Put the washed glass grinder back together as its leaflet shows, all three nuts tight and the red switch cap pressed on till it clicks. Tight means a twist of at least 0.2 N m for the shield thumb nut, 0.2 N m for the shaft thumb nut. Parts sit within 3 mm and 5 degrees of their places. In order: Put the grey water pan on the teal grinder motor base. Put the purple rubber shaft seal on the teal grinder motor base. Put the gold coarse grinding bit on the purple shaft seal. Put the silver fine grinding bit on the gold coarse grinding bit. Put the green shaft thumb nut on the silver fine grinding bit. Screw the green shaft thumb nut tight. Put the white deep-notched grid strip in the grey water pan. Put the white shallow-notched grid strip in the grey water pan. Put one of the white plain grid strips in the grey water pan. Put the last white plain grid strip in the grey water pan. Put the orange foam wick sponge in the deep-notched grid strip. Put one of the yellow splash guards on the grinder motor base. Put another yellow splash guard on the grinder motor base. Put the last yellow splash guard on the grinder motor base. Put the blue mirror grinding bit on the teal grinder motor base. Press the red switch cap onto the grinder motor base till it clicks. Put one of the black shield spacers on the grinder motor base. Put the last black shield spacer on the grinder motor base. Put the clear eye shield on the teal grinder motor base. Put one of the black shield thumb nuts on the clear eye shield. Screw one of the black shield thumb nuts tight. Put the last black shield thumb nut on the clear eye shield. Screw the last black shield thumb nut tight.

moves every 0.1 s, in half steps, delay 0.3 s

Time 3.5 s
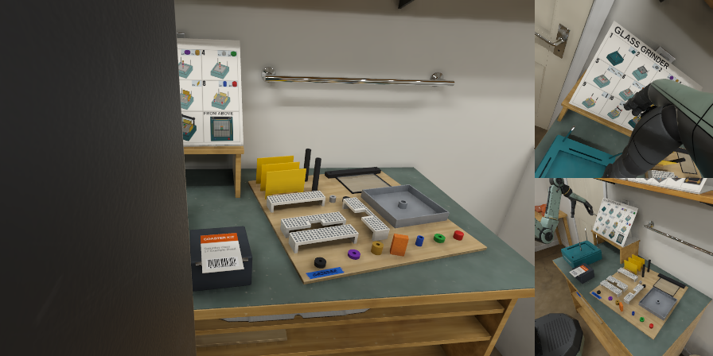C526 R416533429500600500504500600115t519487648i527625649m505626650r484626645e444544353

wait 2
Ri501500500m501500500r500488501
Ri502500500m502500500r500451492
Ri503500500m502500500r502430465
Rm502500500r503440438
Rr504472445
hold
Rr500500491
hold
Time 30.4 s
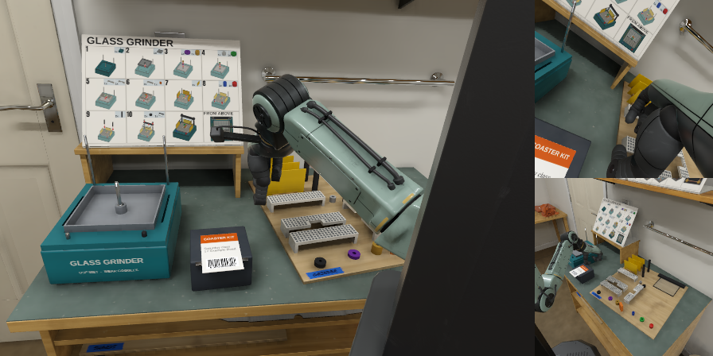C526 R502588410498600502500498600025t521524633i523584630m508552589r487549579e565557322

R619526495499552498500t500502499
R618528494498552497500
R611538494498550497500t500501500
R599550494499546496500
R574562496501534497500
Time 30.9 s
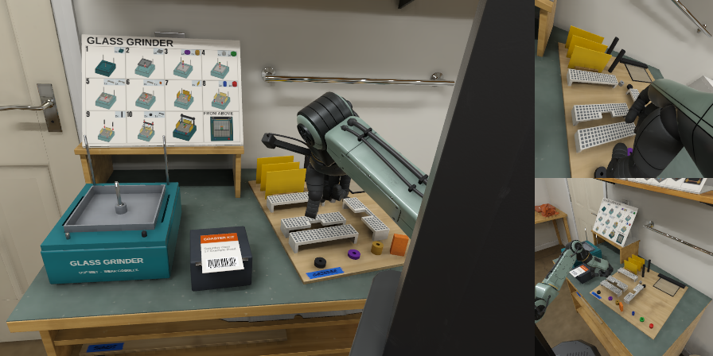C526 R538595408499600501552500585022t522527629i523585630m508552590r487549579e574557310

R547566498501522497500
R523558499
R509544499501504497500
R503522501
R500506500500500500500
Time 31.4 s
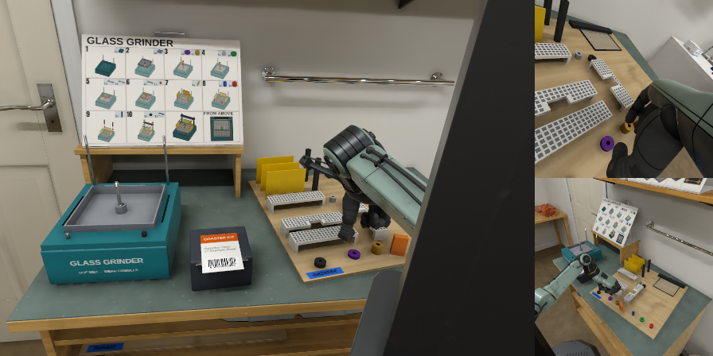C526 R555610407500600501573500568022t522527629i523585630m508552590r487549579e575556306

hold
hold
R500514500
R500528500498500501500
R500534500
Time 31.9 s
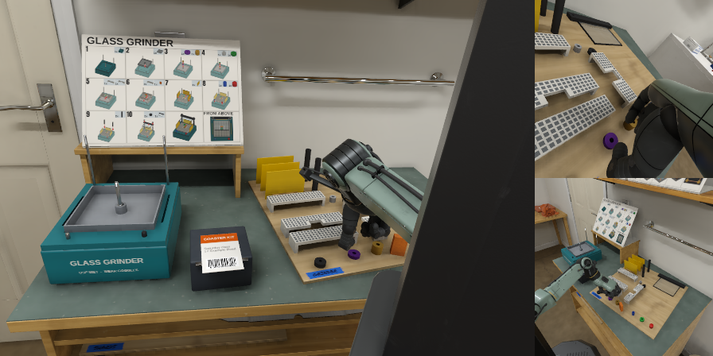C526 R556613407500600501574499567022t522527629i523585630m508552590r487549579e575556306

R500536500
R500532500
R500522500
R500512500
hold
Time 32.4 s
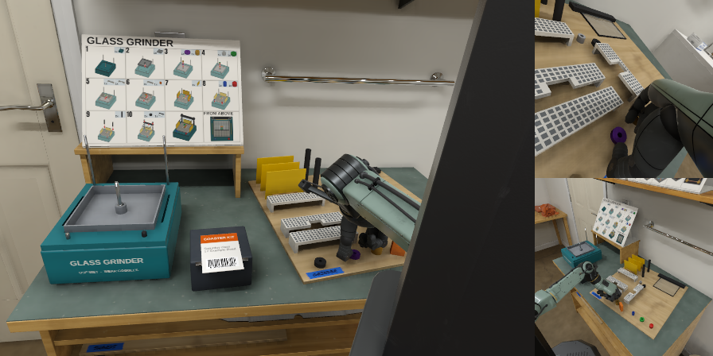C526 R556622407500600500574500567022t522527629i523585630m508552590r487549579e574556306

R500500500
Rm500501500
Rt500502500i500498500
Rt500505500i500495500
hold
Ri501495500
Rt500502500i501495500
Ri501495500
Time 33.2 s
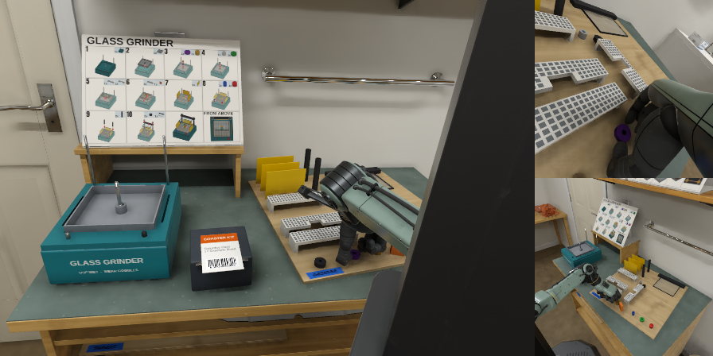C526 R556624407500600500574500567018t522530629i523582630m508553590r487549579e574556307

Rt500502500i500495500
Rt500503500i500495500
Rt500504500i500495500
Rt500500499i500499499
Rt500502498i500497498m500500497r500500498
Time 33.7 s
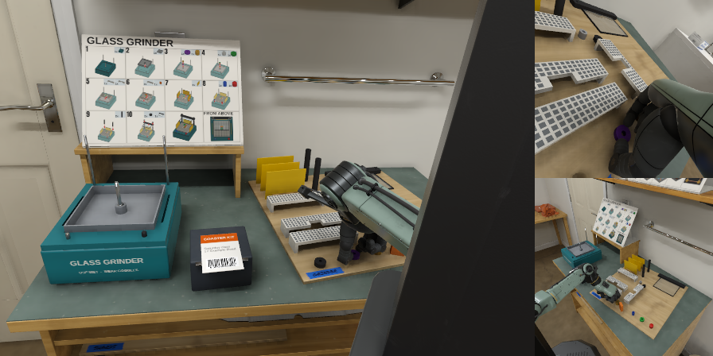C526 R556624407500600500574500567010t522534629i524574631m508553590r487549579e574556307

Ri501497498m500500496r500500496
Rt501504499i501496499
Rm500500496r500500497
Rt500504498i500495498m500500496r500500497
Rt500504498r500500497
Ri501495498m500500496r500501497
